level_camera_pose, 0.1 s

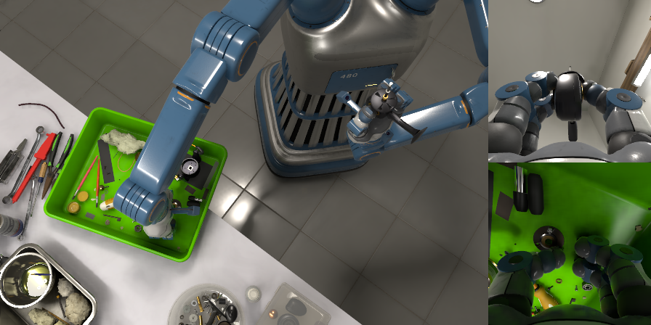R -184 881 156, 1 100 5, -6 5 -100, 8, tips 0 -16 108, 15 15 109, -15 14 109. L 228 589 293, -19 -98 -8, -77 20 -60, 22, tips 0 23 115, 15 -22 117, -15 -22 117. Camera 901, 0 95 31, 100 0 0
R454720289501600505494505400008t500500500i500500500m500500500 L557647323481402492423520440022t500500500i500500500m500500500

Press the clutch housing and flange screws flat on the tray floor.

R454720288501600505494505400008m500500501 L557647323481402492423520440007t500485492i493514492m508513493
